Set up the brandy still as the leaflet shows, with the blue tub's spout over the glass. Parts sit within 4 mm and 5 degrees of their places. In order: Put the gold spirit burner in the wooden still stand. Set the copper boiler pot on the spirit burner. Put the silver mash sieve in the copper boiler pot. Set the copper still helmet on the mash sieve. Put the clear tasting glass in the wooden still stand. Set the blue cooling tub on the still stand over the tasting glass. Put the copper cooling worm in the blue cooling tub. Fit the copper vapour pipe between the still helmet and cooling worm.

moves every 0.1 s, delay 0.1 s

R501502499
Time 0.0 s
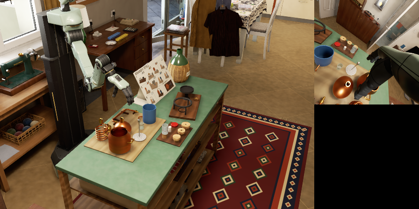C531 R449753687500600500586500449115t519487648i527625649m505626650r484626645e395762745

R500500500501502498500
R498496500503505496500
R495492501506507493500
R492490501507509490500
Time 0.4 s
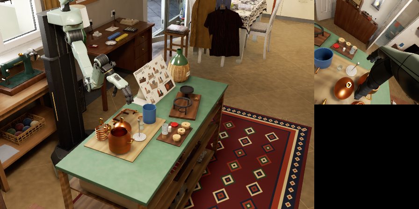C531 R449751687505600503584498445115t519487648i527625649m505626650r484626645e394763745

R491490502508511489500
R492489502509512488500
R493489502508511488500
R492489503508511489500
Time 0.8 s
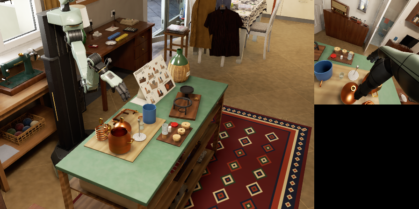C531 R445746689524596512572491431115t519487648i527625649m505626650r484626645e388765744

R491489503509511489500
R491489502509511488500
R492490503508511488500
R492490503508511489500
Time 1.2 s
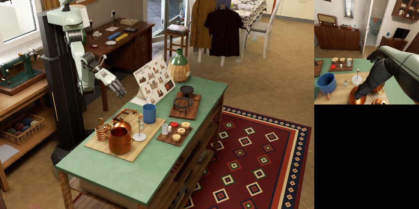C531 R442740691543588518557489418115t519487648i527625649m505626650r484626645e383768744

R492490503509511489500
R492490503509511489500
R493490504508511489500
R493490504508511489500
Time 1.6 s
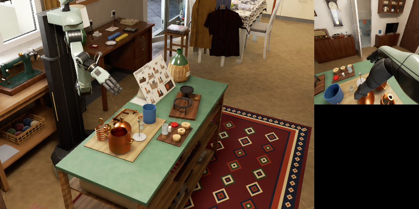C531 R438734693561577519540491409115t519487648i527625649m505626650r484626645e378771746

R493491504508511488500
R493491504508511489500
R494492503507509491500
R496494502506507493500
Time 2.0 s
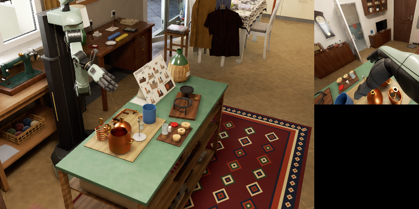C531 R435728695576563515522497403115t519487648i527625649m505626650r484626645e374775749

R498498501504504495500
hold
R501501499500500500500
hold
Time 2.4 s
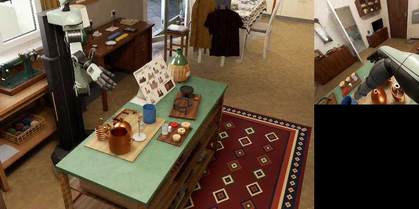C531 R434726695581557514517500401115t519487648i527625649m505626650r484626645e373777750

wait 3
R502502499
R503503498
hold
hold
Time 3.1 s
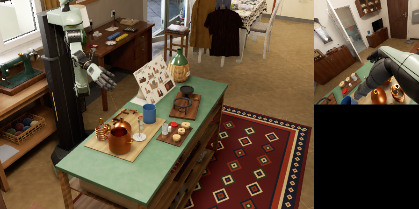C531 R434726695581557514517500401115t519487648i527625649m505626650r484626645e373776750

R501502499
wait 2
B500500502
B500500506
B500500511
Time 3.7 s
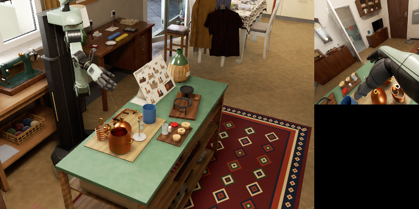C531 R435727695581557514517500402115t519487648i527625649m505626650r484626645e373777750

B500500516
B500500521
R502502500 B500500526
B500500530
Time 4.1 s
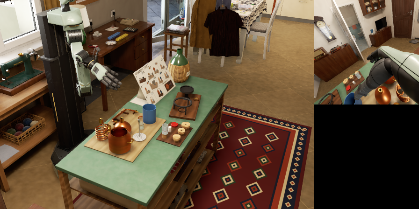C531 R443727702580557520524500403115t519487648i527625649m505626650r484626645e378777753

R502501500 B500500534
R502501500 B500500538
B500500542
B500500545
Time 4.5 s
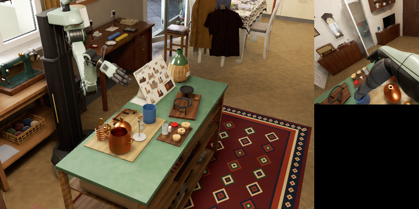C531 R455727714577557527533500406115t519487648i527625649m505626650r484626645e384777757

B500500549
B500500552
B500500555
R502502500 B500500558
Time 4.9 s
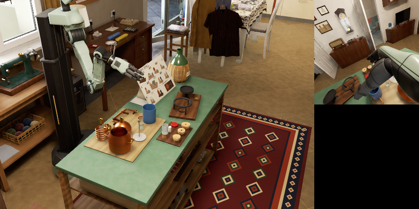C531 R471727733572557539548500412115t519487648i527625649m505626650r484626645e394777765

B500500560
B500500562
B500500564
B500500566
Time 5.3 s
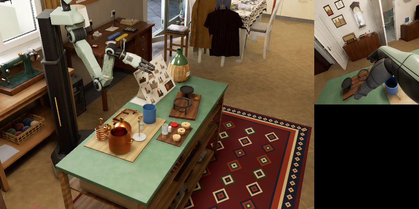C531 R486727761563557552564500423115t519487648i527625649m505626650r484626645e404777776

R502501500 B500500567
B500500569
B500500570
B501500572
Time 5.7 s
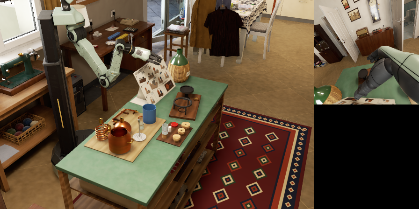C531 R496727793551557564578500438115t519487648i527625649m505626650r484626645e412777791

R502502500 B502500571
B501500569
B499500568
B499500567
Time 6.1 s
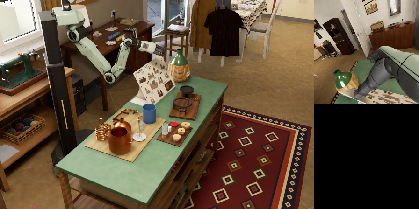C531 R500727829536557574590500456115t519487648i527625649m505626650r484626645e419777809

B499500566
B499500564
B500500561
B500499559
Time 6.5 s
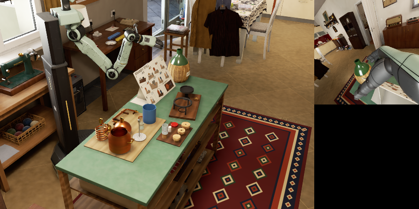C531 R495727862520557579597500475115t519487648i527625649m505626650r484626645e420777825

B500499557
B500499554
B500499551
R502502501 B500499548
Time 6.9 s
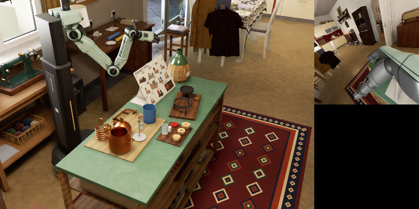C531 R486727888506557582600500492115t519487648i527625649m505626650r484626645e418777840

B500499544
B500499540
B500499536
B501499532
